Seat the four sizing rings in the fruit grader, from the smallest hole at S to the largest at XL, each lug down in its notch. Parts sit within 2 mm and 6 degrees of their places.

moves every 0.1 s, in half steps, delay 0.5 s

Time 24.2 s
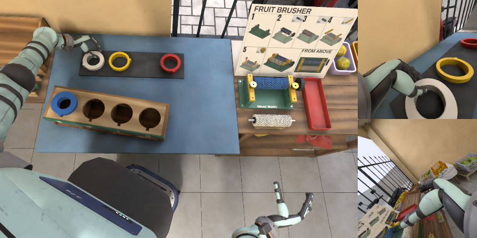C572 R589662250530506595595505470081t513490603i518589604m503589605e529656148 L423717395554581476460500408015t513478605i518451606m504450605e395647323

L500496496i499507498
Li500507498
Lm500504498
hold
L502496498
hold
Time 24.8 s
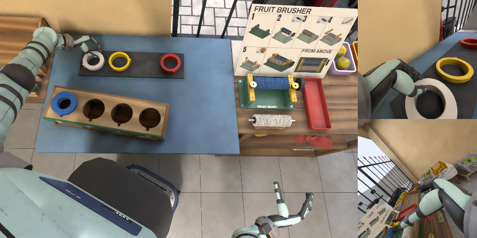C572 R589662250530506595595505470081t513490603i518589604m503589605e529656148 L423717395554581476460500408012t513476604i517452605m503451605e394647323

L498486500
L498472500
L500452498
L500434496
L500440496
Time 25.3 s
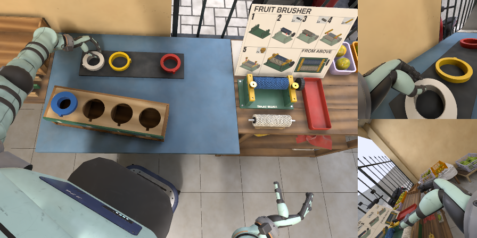C572 R589662250530506595595505470081t513490603i518589604m503589605e529656148 L423717395554581476460500408012t513476605i518452605m503451605e393647322

L500468498
hold
hold
hold
L497470472498486502500
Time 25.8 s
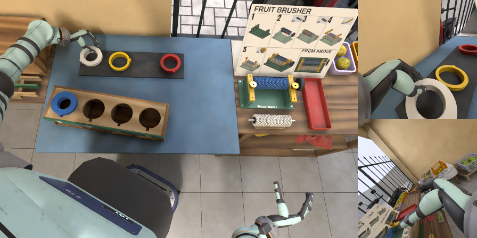C572 R589662250530506595595505470081t513490603i518589604m503589605e529656148 L422705395553581477460500408012t513476605i518452605m503451605e379646318

L498444444496472502500e381446452
L500436426498466500500
L502438423496466500500
L506446423494470499500e442408480
L509456427494474497500e451468455
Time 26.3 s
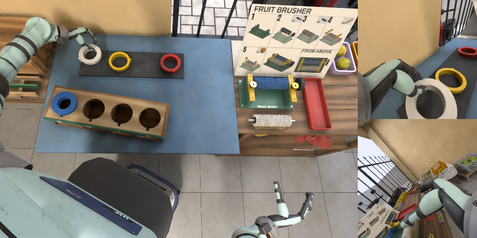C572 R589662250530506595595505470081t513490603i518589604m503589605e529656148 L422703394554582478464499407012t513476605i518452605m503451605e373644315

L510464423496474496500e457516436
L509474413496470498500e462540423
L506482405498466498500e472554418
L506492403498466498500
L508498401496466498500
